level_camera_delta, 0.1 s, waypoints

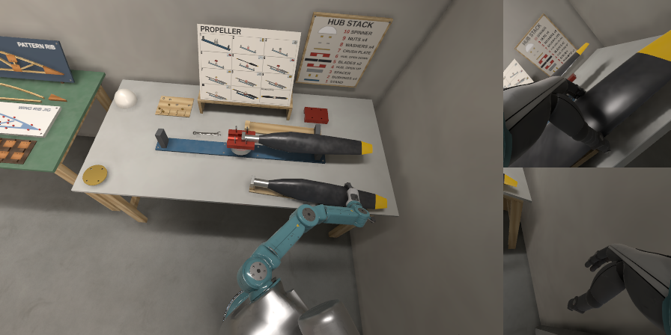R 705 867 -324, 0 100 0, 85 0 53, 74, tips 15 2 125, 21 91 126, 4 91 125. L 548 1145 452, 4 95 30, -14 30 -94, 96, tips 15 10 123, 21 -103 125, 4 -99 125. Base. Camera 1199, 4 88 47, 100 -4 0

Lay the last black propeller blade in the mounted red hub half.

R501501500500499500501t500500500i500500500m500500500 L500450490499502490485t501456501i499525504m500514500 B500500500
